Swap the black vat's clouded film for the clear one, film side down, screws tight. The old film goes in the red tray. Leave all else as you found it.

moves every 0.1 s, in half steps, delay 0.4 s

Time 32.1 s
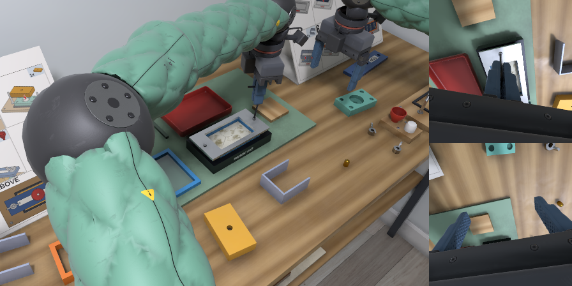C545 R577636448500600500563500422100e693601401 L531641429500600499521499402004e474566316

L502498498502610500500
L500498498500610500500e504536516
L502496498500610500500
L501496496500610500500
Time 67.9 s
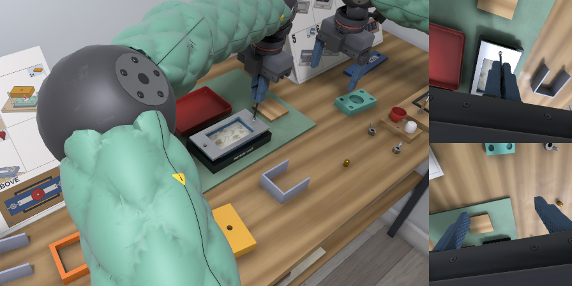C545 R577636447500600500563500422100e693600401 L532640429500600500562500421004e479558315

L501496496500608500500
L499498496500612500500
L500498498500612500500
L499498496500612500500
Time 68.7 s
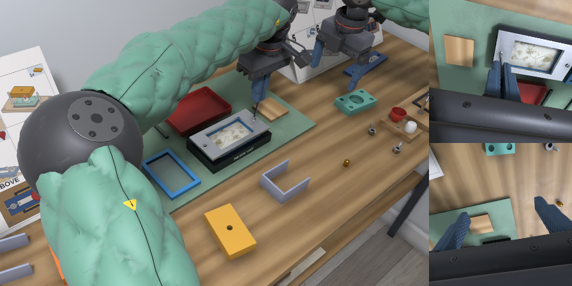C545 R577636448500600500563500422100e693600401 L532640429500600500415500448004e471573317

L499498496500610500500
L499496496500610500500
L500496498500612498500
L500496498500610498500
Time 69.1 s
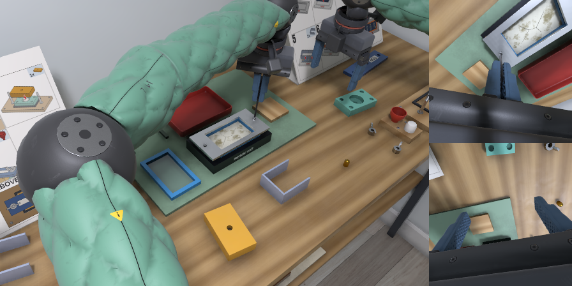C545 R577636447500600500563500422100e693600401 L532640429500600500404500529004e468579318

L499498496500608500500
L499498496500612500500
L500496498500612500500e511524512
L500496498500612500500
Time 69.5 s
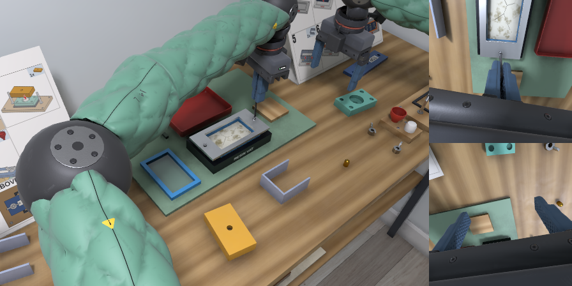C545 R577636448500600500563500422100e693600401 L532640429500600500458500591004e467584319

L499496496502610500500
L499498496500612500500
L500496498500606500500
L502500498500570500500
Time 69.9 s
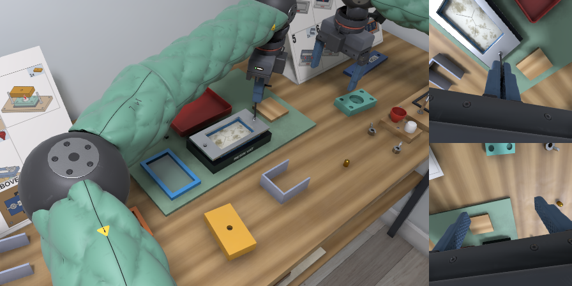C545 R577636448500600500563500422100e693600401 L531640429500600500540500592004e466588319

hold
L499500496500504500500
L500500498
L500504498
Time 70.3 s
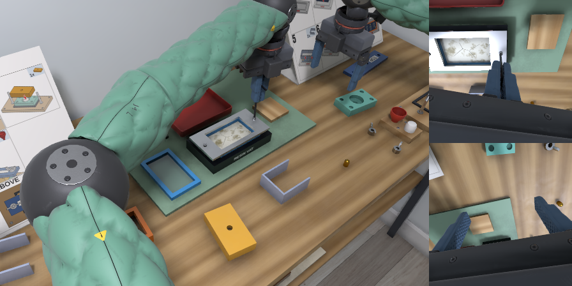C545 R577636448500600500563500422100e693600401 L531640429500600500594500534004e465591320

L500506498
hold
hold
L500504498
L499502496
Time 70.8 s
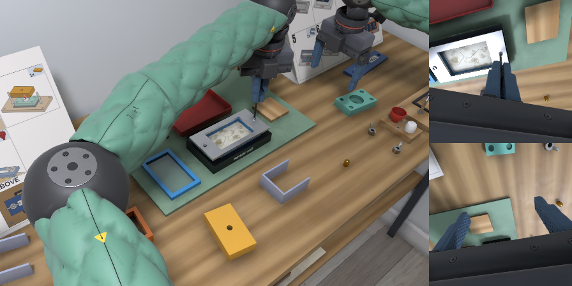C545 R577636447500600500563500422100e693600401 L531640429500600500597500522004e466592320

hold
L499502496500496500500
L499502496500478500500
L499502496500460500500
L499502496500454500500
L500502498500452500500
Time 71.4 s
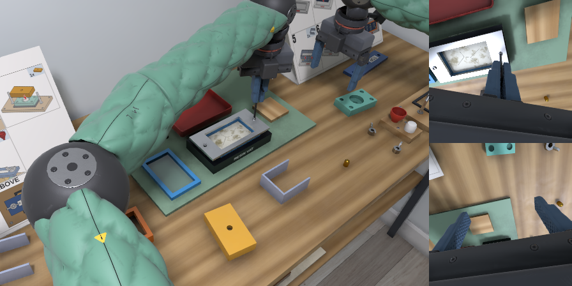C545 R577636448500600500563500422100e693600401 L531640429500600500597500522004e465592320

L500502498500450502500
L501502496500450502500e514498509
L499502496500450500500
L499502496500450500500
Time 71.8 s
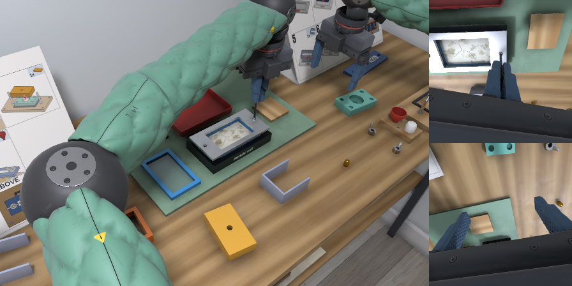C545 R577636448500600500563500422100e693600401 L531640429501600500589500545004e465592320

L499502496500452500500
L499502496500450500500
L499502496500450500500
L501502496500450500500
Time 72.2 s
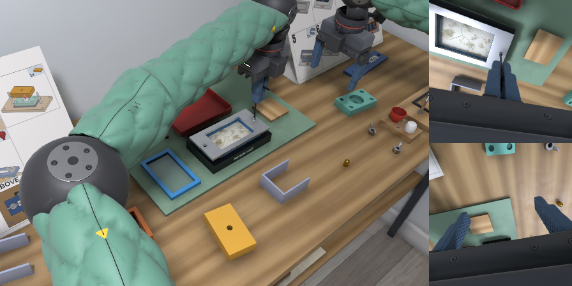C545 R577636448500600500563500422100e693600401 L531640429500600500567500575004e466589320

L502502498500450500500
L502502498500454500500
L500502498500470500500
L499504496
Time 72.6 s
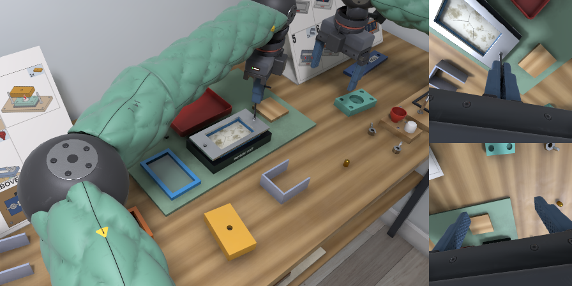C545 R577636448500600500563500422100e693600401 L531640428500600500536500593004e466588319

L499506496
L499508496
hold
hold
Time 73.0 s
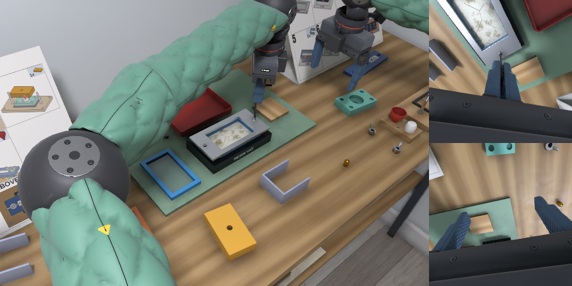C545 R577636447500600500563500422100e693600401 L531640429500600500506500600004e466587319

hold
hold
hold
L501502496500454500500
